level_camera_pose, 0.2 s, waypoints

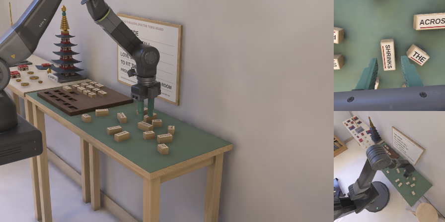R -63 525 1414, 0 100 0, 67 0 74, 38. Base. Camera 1324, 1 34 94, 100 -3 0
R484631603500600500567500574038 B500500500

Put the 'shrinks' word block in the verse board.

R484634603500600500567500574038
